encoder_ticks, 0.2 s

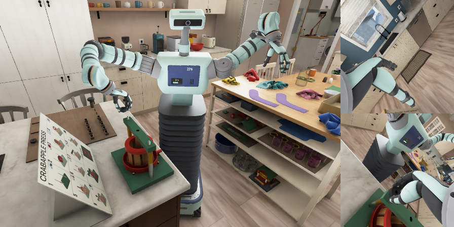R joints 109 77 -107 89 -65 108 40, 413 -284 251, -1 0 -100, -62 78 0, 23, tips 9 25 106, 20 60 107, 3 61 107. L joints 53 134 -18 122 140 -93 79, 312 390 423, 0 0 -100, -91 -42 0, 81, tips 13 10 103, 18 -89 104, 3 -90 105. Torso joints 332. Base. Camera 1145 -36 644, -87 -3 -49, -4 100 1
3283,2924,830,3058,1310,3273,2502,23,9,25,106,20,60,107,3,61,107,2649,3578,1839,3435,3640,995,2948,81,13,10,103,18,-89,104,3,-90,105,332,0,0,2048

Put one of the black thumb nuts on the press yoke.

3281,2855,832,3017,1278,3331,2400,8,11,45,100,18,50,105,3,50,104,2651,3579,1838,3436,3642,995,2948,81,13,10,103,18,-89,104,3,-90,105,332,0,0,2048
